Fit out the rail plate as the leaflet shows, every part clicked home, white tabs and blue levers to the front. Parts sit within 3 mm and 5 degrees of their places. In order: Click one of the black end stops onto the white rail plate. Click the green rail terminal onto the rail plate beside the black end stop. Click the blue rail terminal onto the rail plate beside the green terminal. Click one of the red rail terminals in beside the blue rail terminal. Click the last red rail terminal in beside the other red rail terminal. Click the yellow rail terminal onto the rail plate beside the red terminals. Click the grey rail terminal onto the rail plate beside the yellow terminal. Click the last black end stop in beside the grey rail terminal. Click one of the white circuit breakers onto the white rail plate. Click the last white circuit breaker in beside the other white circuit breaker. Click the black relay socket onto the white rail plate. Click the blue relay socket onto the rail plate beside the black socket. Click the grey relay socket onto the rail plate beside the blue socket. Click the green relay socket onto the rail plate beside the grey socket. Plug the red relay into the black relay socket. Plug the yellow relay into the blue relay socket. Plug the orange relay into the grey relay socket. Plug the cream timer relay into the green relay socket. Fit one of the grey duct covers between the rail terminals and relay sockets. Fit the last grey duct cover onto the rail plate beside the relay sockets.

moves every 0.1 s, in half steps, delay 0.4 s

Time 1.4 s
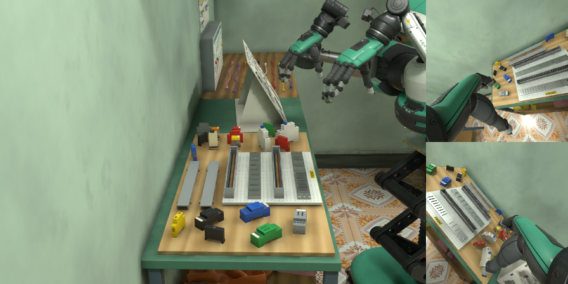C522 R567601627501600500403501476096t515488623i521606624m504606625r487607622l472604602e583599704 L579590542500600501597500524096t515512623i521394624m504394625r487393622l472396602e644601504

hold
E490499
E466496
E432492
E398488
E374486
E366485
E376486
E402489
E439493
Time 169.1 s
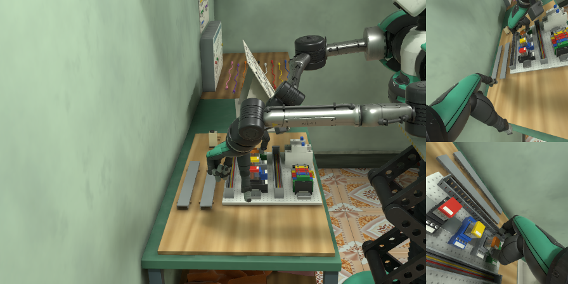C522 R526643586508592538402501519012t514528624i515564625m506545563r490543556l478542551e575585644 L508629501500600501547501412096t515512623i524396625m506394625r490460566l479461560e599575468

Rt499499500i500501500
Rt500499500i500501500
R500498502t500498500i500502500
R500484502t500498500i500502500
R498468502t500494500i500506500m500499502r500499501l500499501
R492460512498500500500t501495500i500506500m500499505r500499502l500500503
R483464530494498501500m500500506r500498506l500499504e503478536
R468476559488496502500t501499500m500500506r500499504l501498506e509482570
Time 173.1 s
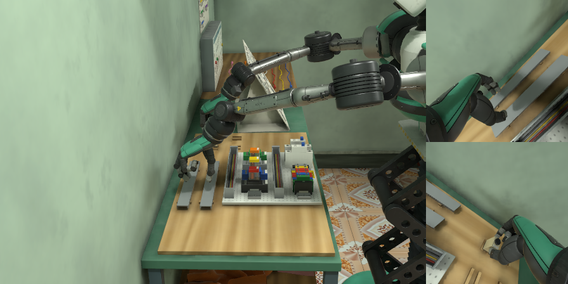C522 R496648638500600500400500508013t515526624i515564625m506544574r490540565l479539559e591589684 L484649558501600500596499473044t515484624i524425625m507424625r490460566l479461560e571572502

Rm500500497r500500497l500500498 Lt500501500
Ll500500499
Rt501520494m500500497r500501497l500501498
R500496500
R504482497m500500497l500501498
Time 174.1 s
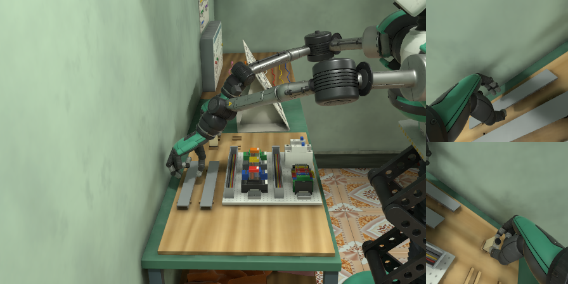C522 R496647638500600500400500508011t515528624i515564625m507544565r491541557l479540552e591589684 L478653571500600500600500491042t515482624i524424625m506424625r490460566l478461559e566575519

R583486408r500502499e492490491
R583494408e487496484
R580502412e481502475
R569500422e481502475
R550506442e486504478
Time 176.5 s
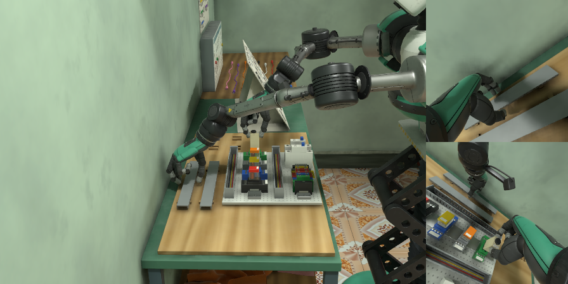C522 R528637603500600501400500509012t515528624i515564625m507545563r490543556l478541551e587586679 L478658571500600500600500491041t515481624i524425625m506425625r490460566l478461559e566578520

R502522502 Lt500499500i500505500m500502500
R502520502 Lt500496499i500501499
Lt501487497i499504499m500505498r500500497l501500498
Lt502479494i499508498m500509497
Lt502478493i499510497m499510496r500500497l501499497
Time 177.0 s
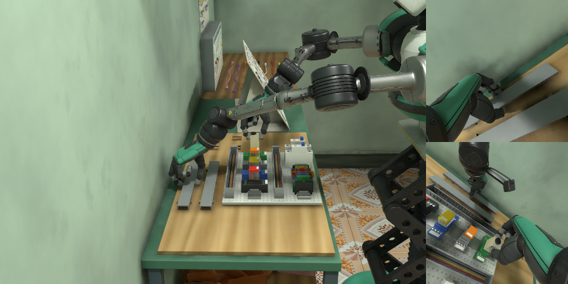C522 R527639602500600501400499509011t515528624i515564625m507545563r490543556l478541551e587587679 L479659571500600499600500491029t515476625i524432625m506432625r490460566l478461559e566579521

Rt502515496i502484495 Lt502479494i499511497m499511496r500500497
R500506500t501505499i501495499 Li499512497r500500497l501500498
R500502500500500500500t500499500i500501500 Lr500500497l500500498
R500502500t500499500i500501500 Lr500500497l500500498
R500498500t500498500i500502500
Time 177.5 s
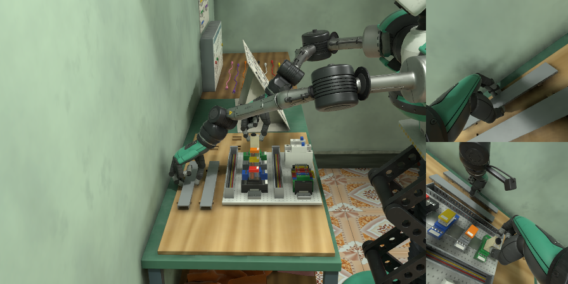C522 R528639603499600501400499509011t514528624i515564625m507545563r490543556l478541551e587587679 L479659571500600499600500491026t515473624i524433625m506433625r490460564l479461557e566579521

R500484500t500498500i500502500 Li498511497r500499497l500499498
R500466502500498500500t500495500i500506500m500499502r500499501l500499501 L502496500
R498448511500490500500t501495500i500506500m500499505r500499502e507472517 L512482500
R494442521500478500500m500498507r500498506l500499504 L527462503r500499498l500499498
R487456541500456500500m500499507r500499504 L552430507e512436455
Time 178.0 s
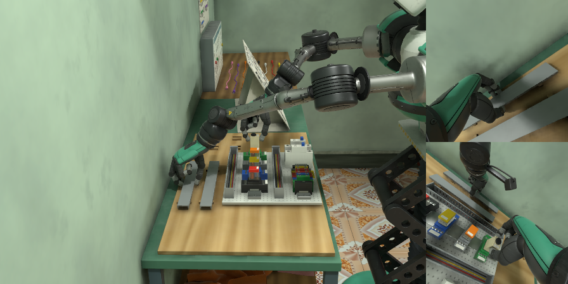C522 R528639602499600501400499509015t514526624i515566625m507545563r490543556l478541551e587587679 L478660571500600499600500491026t515474624i524433625m506433625r490460560l479460554e566579521

R483478560500438500500i500501500m499500506r500498507l501499506 L575406509e522418443
R481494573500426498500r500499505 L599398510r499498499e531414437
R480498577500422498500l501499504 L616406513
R477502575498422498500m500500501r500500502 L628434513
R476502569498426500500 L630462513e531458460
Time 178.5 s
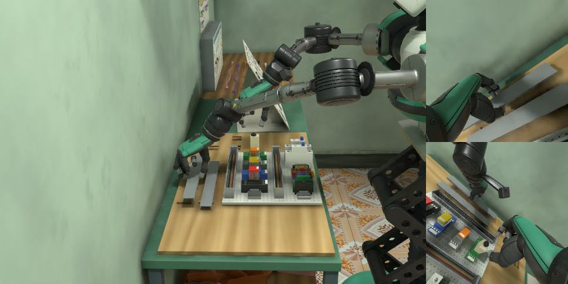C522 R526629607499600501400499492022t515520624i515573625m507543570r490541560l478540554e591582685 L484652571500600500600500491026t515474624i523433625m506433625r490459556l478458551e567572515

R481500552498442500500 L631486515497500496500e525468471
R488500535498462500500 L626498513e519478480
R495500517500482500500 L614512512e510492488
R499500506500494500500 L595528509e502500498
L567554508e488516512
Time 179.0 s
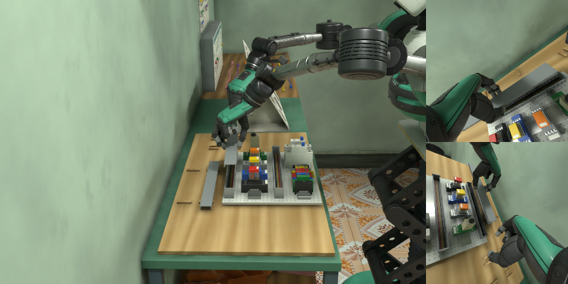C522 R521628625500600500426500432023t515520624i515574625m506543574r490540566l479539559e602583697 L513632575499600500600501491026t515474624i523433625m506433625r490457556l478458551e576555500

L542576505e479532520
L519570503e481532516
L508550501e486522515
R500498500 L500526500e491516508
L502512500e496508503
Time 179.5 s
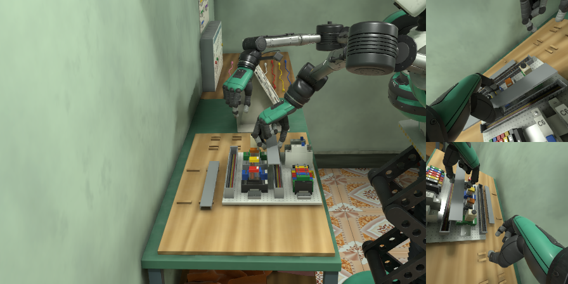C522 R519628630500600499440500420023t515520624i515574625m506543574r490540566l479539559e602584697 L539637577500600499600500492026t515474624i523433625m506433625r490457556l478458551e578553498

hold
hold
Lt501479494
hold
hold
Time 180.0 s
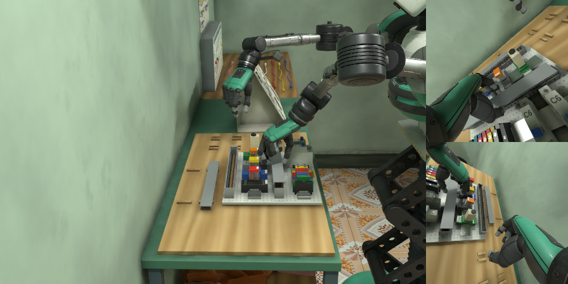C522 R519628630500600500439500420023t515520624i515574625m506543574r490540566l479539559e602584697 L542649578501600499600499492026t515474624i523433625m506433625r490457556l478458551e574559501

hold
hold
L500504502502500502500
L503508504505502503500
L502510502
L500510500
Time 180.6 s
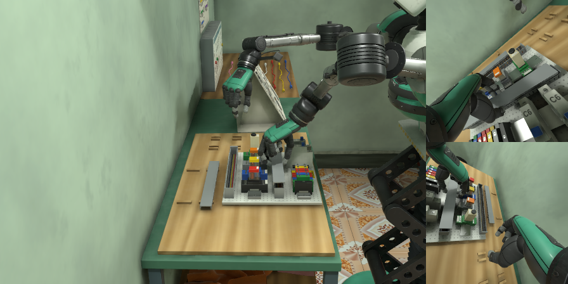C522 R519628630500600500439500420023t515520624i515574625m506543574r490540566l479539559e602584697 L542649578501600499600499491026t515474624i523433625m506433625r490457556l478458551e574559501

L500508500
L500506500
L500504500
L500504500
hold
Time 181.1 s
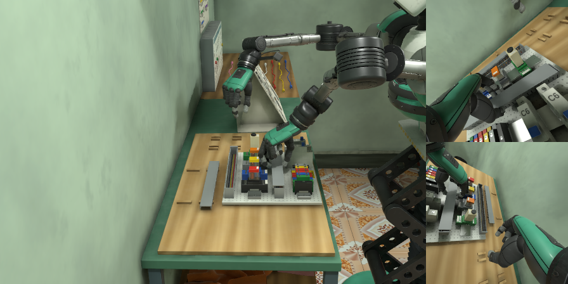C522 R519628630500600500439500420023t515520624i515574625m506543574r490540566l479539559e602584697 L542651578499600501600501491026t515474624i523433625m506433625r490457556l478458551e574560500

L500502500
L500500500
hold
hold
L500502500
